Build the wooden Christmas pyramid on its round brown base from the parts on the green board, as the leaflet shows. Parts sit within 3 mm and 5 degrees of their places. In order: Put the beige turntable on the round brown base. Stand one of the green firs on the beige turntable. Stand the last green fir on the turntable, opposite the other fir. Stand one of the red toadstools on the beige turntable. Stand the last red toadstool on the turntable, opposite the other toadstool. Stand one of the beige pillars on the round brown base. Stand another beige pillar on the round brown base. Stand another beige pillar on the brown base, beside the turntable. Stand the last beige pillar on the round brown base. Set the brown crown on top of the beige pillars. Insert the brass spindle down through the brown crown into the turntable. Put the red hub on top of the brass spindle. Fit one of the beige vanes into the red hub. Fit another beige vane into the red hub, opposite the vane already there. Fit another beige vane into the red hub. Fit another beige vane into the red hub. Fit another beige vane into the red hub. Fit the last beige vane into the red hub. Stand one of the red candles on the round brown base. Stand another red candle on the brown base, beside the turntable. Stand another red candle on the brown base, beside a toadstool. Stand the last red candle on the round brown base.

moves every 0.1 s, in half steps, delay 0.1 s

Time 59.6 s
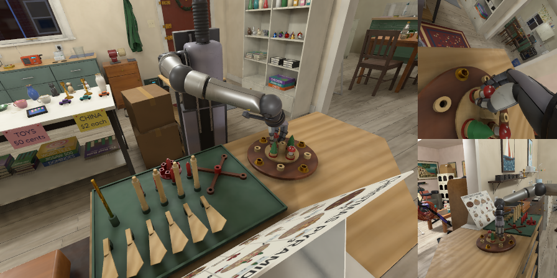C533 R553608406500600500568500574018t512522605i518553606m503552605r489546603e473547413

R498500501i499494498m500499500
hold
hold
hold
R501500504503500503500
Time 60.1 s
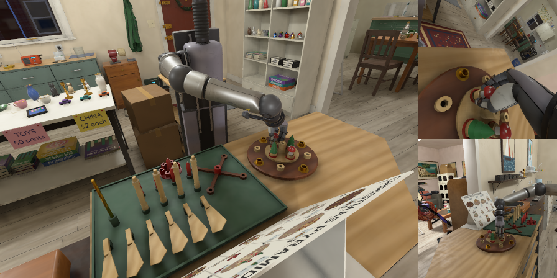C533 R553609406500600500568500574018t512522605i518553606m503553605r489546603e473547413

R503500503506500505500
R503502503
R502502501
R501506502
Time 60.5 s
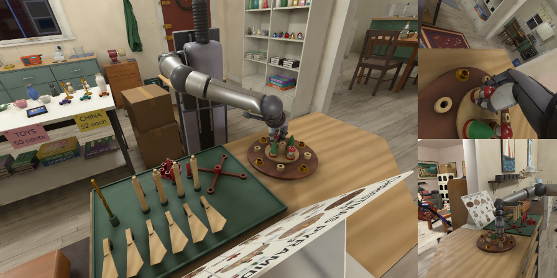C533 R554609406498600502568500574018t512522605i518553606m503553605r489546603e475548414

R501508502
R501510502
R501508502
R501506502
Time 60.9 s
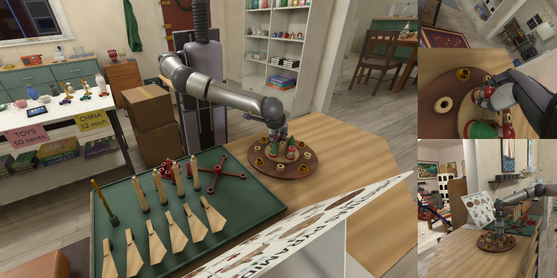C533 R554610406498600502568500574018t512522605i518553606m503553605r489546603e475549414

R501504502
hold
hold
R499500502
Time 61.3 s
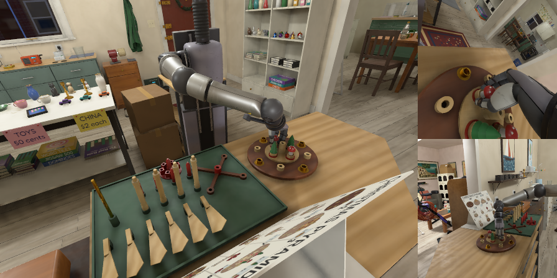C533 R554611406498600502568500574018t512522605i518553606m503552605r489546603e475549414

hold
hold
hold
Rt500505499i500496499
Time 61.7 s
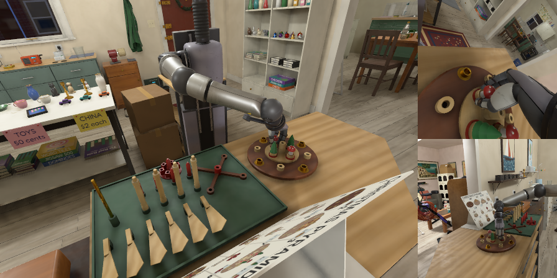C533 R554611406498600502568500574018t512522605i518553606m503552605r489546603e475549414

Rt500502500i500499500
Rt500499500i500501500m500501500r500501500
Rt500498500i500502500m500502500r500503500
Rt500497500i500503500m500504500r500504500
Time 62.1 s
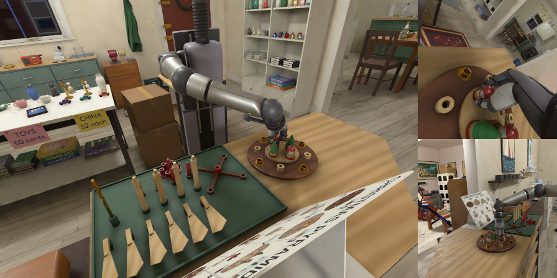C533 R553611406498600502568500574021t512520605i518554606m503553605r489547602e475549414

Rt500496500i500504500m500505500r500505500
Rt501490500i500513500m500513500r500516500
R501498502i500513500m500513500r500520500
hold
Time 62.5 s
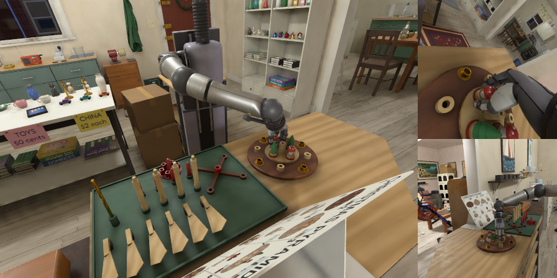C533 R553611406498600502568500574040t512512605i518565606m503565606r489561603e475549414

Ri500504499r500508499
hold
hold
R501496502
R501482502
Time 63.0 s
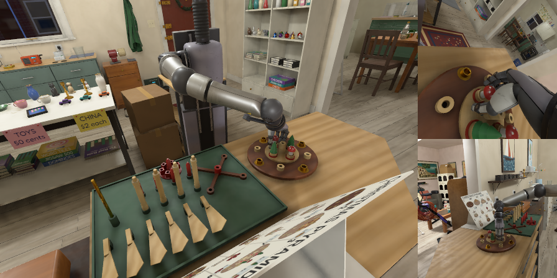C533 R554611406498600502568500574047t513509605i518569605m503569605r489569602e475549414

R500464500
R502446499
R500440500
R493438496500504500500
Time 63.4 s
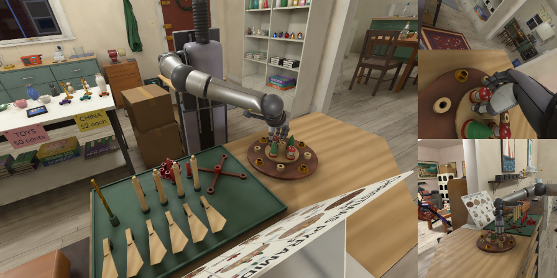C533 R554605406498600502568500574047t513509605i518569605m503569605r489569602e475545414

R482440489500508500500
R464428478500518500500
R445416464500526500500e430452490
R426412449500534500500e408450493
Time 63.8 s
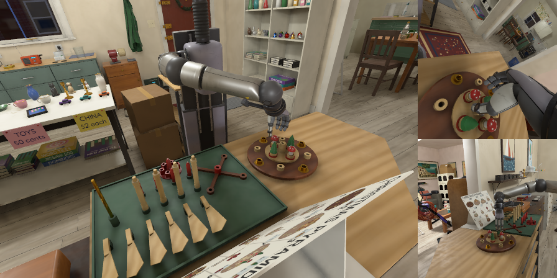C533 R550594403498600502572500569047t513509605i518569605m503569605r489569602e467537413

R410420438500542500500e396456496
R396440427500548500500e391466500
R389464423498552501500
R384486422498554501500
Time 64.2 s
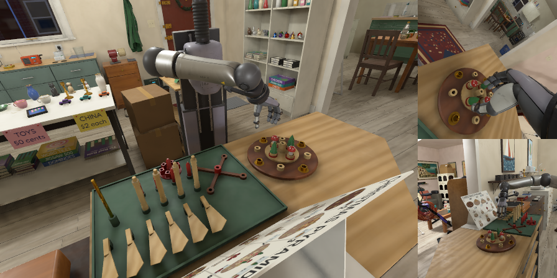C533 R534581392499600502588500548047t513509605i518569605m503569605r489569602e448531413

R382498423498554499500
R379506424498554501500
R379508426498554501500
R377508427498554501500
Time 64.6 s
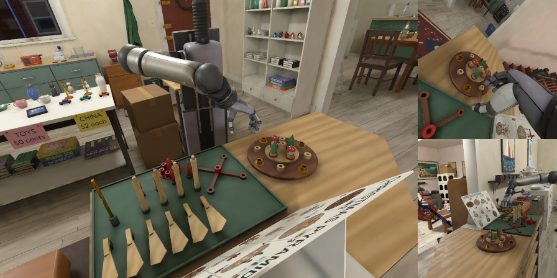C533 R513581378500600501598500517047t513509605i518569605m503569605r489569602e431529416

R378508430498550501500e423508530
R386506434498542501500e437514526
R399506443498534501500
R420506456500524500500
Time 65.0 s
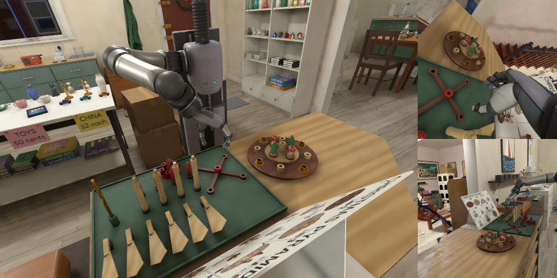C533 R492582366500600500599500488047t513509605i518569605m503569605r489569602e419531421

R442504468501516502500
R463504480501510502500
R478504488
hold
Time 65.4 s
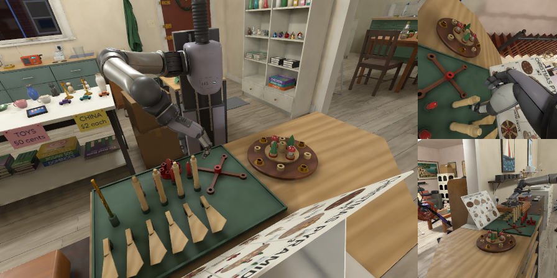C533 R482584360500600501598500478047t513509605i518569605m503569605r489569602e416532422

hold
R501500502
hold
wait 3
R505498503
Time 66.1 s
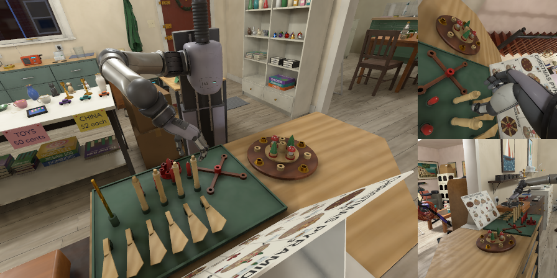C533 R480584359500600501598500478047t513509605i518569605m503569605r489569602e416532422

hold
hold
hold
hold
R501520502t500506500i500495500m500495500r500495500
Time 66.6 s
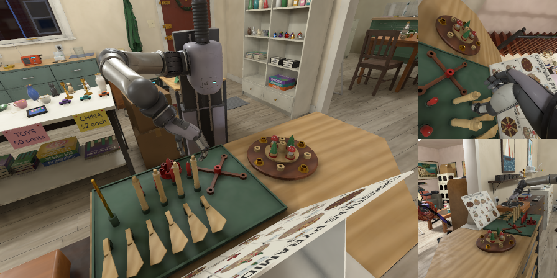C533 R481584360500600501598500478047t513509605i518569605m503569605r489569602e416532422

R501540502498502501500
R501558502t500506500i500495500m500495500r500495500
R501560502t500505500i500495500m500494500r500495500
R501556504t500505500i500495500m500495500r500495500
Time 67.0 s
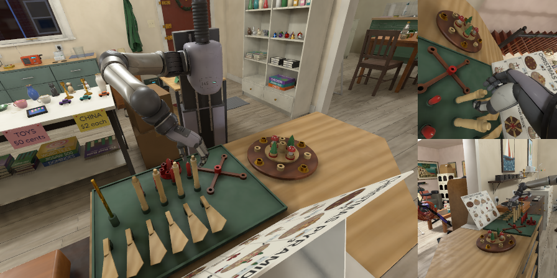C533 R481592360500600500597500477035t513516605i518563605m503563605r489564602e416535422

R501546504t500505500i500495500m500494500r500495500
R503530503t500505500i500495500m500494500r500495500
R502516501t500506500i500496500m500494500r500496500
Rt500506499i500496500m500494499r500496500
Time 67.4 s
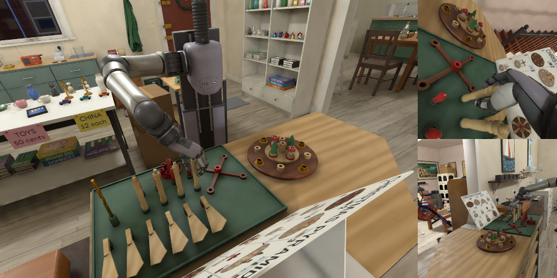C533 R481599360500600500597500477022t513522605i518557605m503556606r489557602e416537421

R501502502t500505499i500496500m500494499r500496500
Rt500505500i500496500m500495500r500496500
Ri500495500m500496500r500496500
Rt500503500i500495500m500496500r500495500
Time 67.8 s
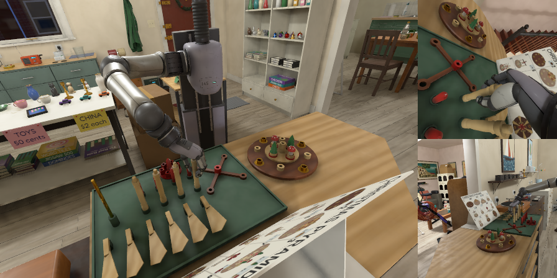C533 R481600360500600500597500477012t513527605i518553605m503549605r489553602e416537421

Rt500499500i499500500m500495500
Rm500495500r500495500
R502496501m500495500r500495500
R502482501t500505499i500497500m500500499r500494500
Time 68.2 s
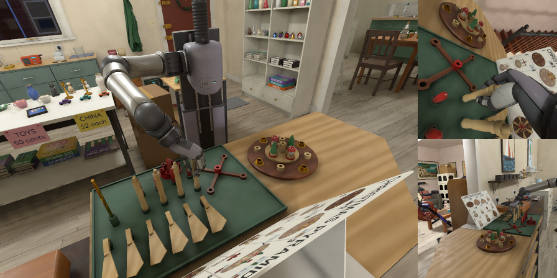C533 R481599360500600500597500477010t513525605i517553605m503544605r489547602e416537421

R502466501t500507498i500495499
R505448503m500502500
R512436505
R536420508e513470500
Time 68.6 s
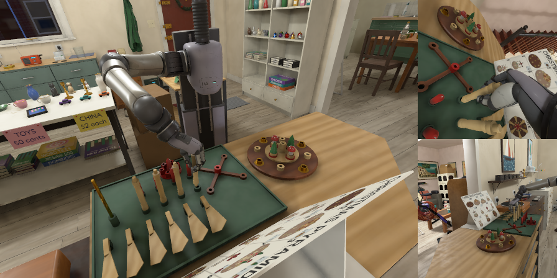C533 R481592360500600500597500477008t512528604i517552606m503546605r489543602e416534422

R567410513i500495499m500499500e529466493
R604408518499500498500
R631418525
R647432530501500498500
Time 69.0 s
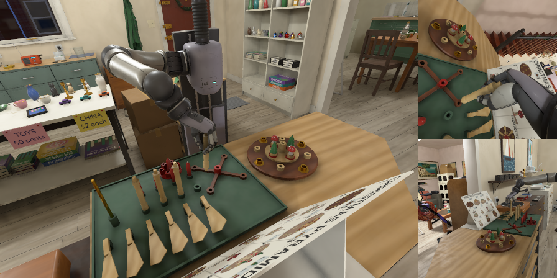C533 R496577362500600500597500477008t512528604i518552606m503545605r489543602e424527420

R655448534
R658464540
R660478545
R660492552t502505499e613488493
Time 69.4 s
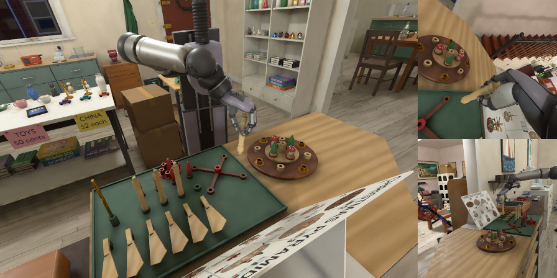C533 R524570368501600501597500477008t512528604i518552606m503545605r489543602e442521417

R659506554499502498500i500494498
R655518557501502498500t502506499
R654528560t502507499i499493498
R648542561t502508498m500499499
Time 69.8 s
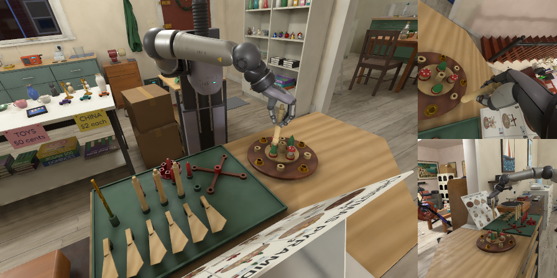C533 R551572377501600502597499477008t513528605i518552606m503545605r489543602e464521417

R644552561499500498500
R625562554
R602568546
R568564531499500498500
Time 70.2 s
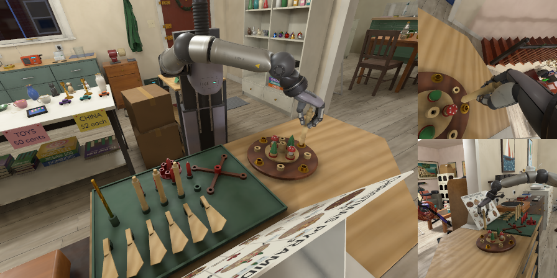C533 R574582387501600502597499477007t513529604i517552606m503544604r489543602e484528421

R541556519
R519540509
R507528504
R501514504
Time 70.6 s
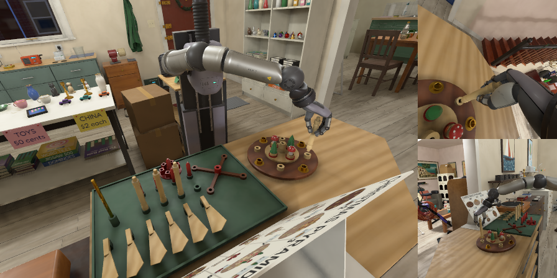C533 R579591389502600502597498477007t513529604i517552606m503544604r489543602e489533423

R499506502
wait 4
R501498502
R498500501499500496500
R494502500500500492500
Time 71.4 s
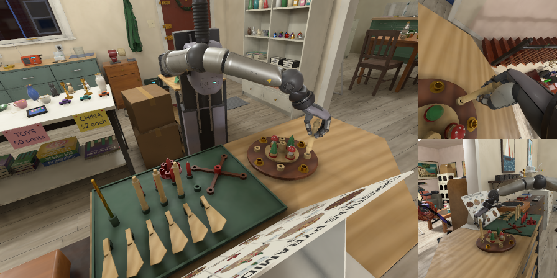C533 R579592389502600502597498477007t513529604i517552606m503544604r489543602e489534423

R492504500501500491500e476504484
R494504500
R496508501
R501510502
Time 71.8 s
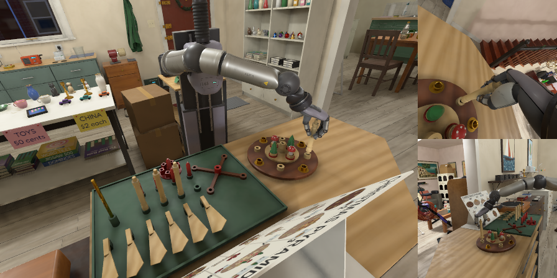C533 R578593389506600502597494477007t513529604i517552606m503544604r489543602e486534421

R501512502
R501514502
R499512502t502506498i500492497
R499510502
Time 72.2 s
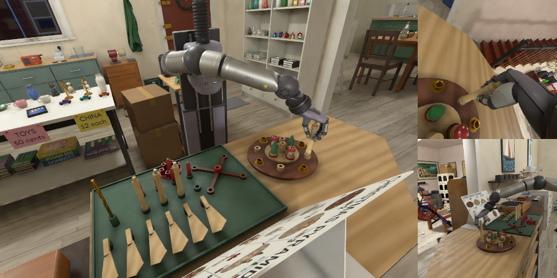C533 R578595389507600502597494477007t513529604i517552606m503544604r489543602e486536421

hold
hold
hold
hold
hold
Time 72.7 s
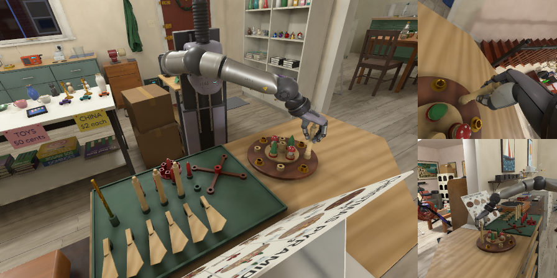C533 R578596389506600502597494477007t513528604i518551605m503544604r489543602e486536420

hold
R498498501
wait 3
Rt501505499i500495499
Rt500502500i500498500
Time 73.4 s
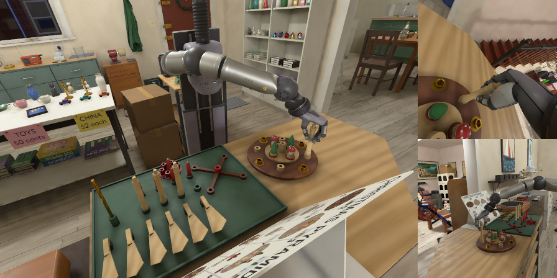C533 R578596389507600502597494477007t513528604i518551605m503544604r489543602e486536420

Rt500499500i500501500m500501500r500501500
Rt500498500i500502500m500503500r500503500
Rt500497499i500503499m500504500r500504500
Rt500496499i500504499m500505500r500505500
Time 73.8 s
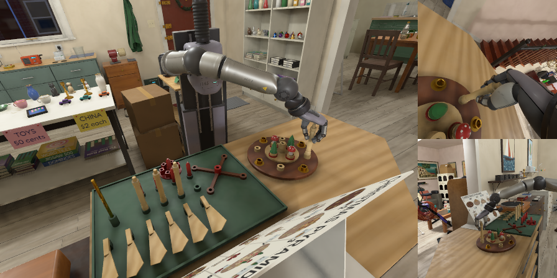C533 R578596389507600502597494477011t513526605i518553606m503545604r489545602e486536420

Rt500489500i500511500m500516501r500514500
Rt500485500i500515500m500516501r500518500
Ri500511500m500517501
Rm500510500r500511500
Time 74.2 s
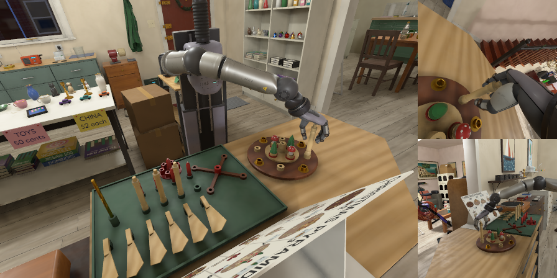C533 R578596389507600502597494477036t513515604i518566605m503561605r489560602e486536420

Rt500497500m500506500r500507500
hold
hold
hold
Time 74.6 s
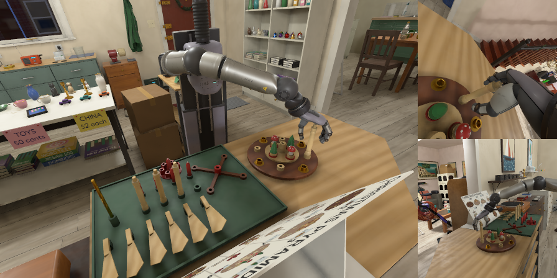C533 R578596389507600502597494477046t513510604i518568605m503568605r489569602e486536420

R501496502
R499482502
R498464501
R496440501
R494428500
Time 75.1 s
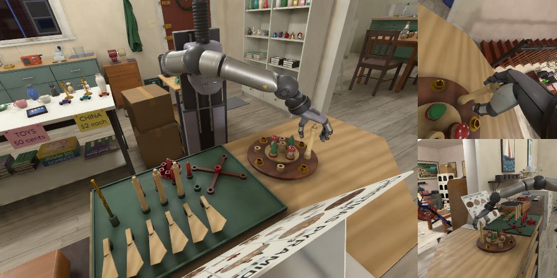C533 R578593389506600502597494477046t513510604i518568605m503568605r489569602e486533421

R492432500
R487446498
R469456495
R446460487
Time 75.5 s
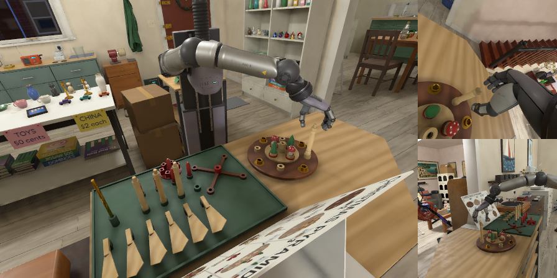C533 R576582388506600502597494477046t513510604i518568605m503568605r489569602e483527421

R416454479
R391452473e396462480
R370450464e379468480
R361456461499498502500e374478486
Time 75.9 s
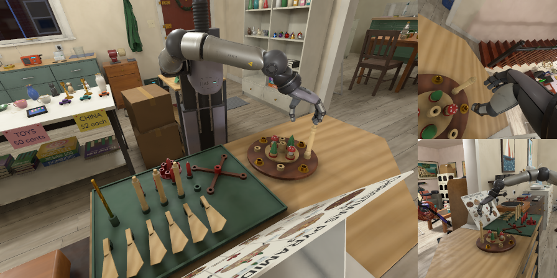C533 R561574384507600502597494476046t513510604i518568605m503568605r489569602e466520418

R354470454
R354488453499498504500
R355508448500500506500
R356524448498500507500
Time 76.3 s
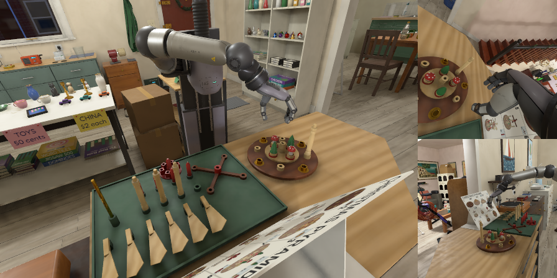C533 R536570376506600501597495477046t513510604i518568605m503568605r489569602e445519417

R356534448499500509500
R357538449e412536508
R357536449500500506500e417542511
R356532452
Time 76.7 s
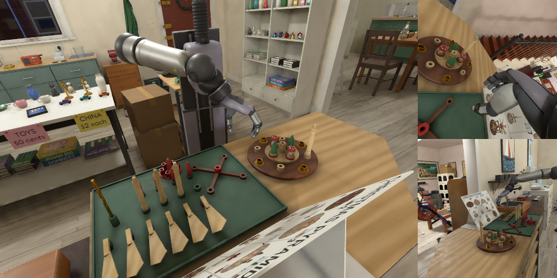C533 R511576367502600501597498477046t513510604i518568605m503568605r489569602e429525418

R356528454
R359524457499500502500
R371520462
R390516467
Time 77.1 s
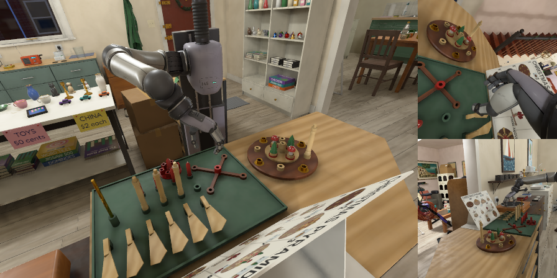C533 R485581359501600500597499477046t513510604i518568605m503568605r489569602e418531422

R415512476
R440510483
R464508490
R477506494
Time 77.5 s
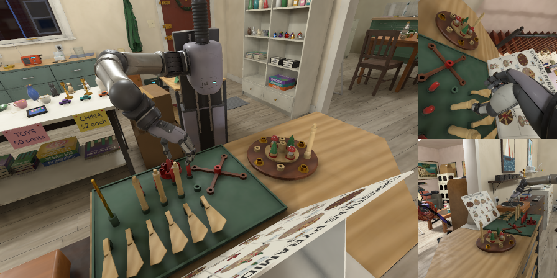C533 R471583354500600500597500477046t513510604i518568605m503568605r489569602e415533423

hold
hold
hold
R501498502
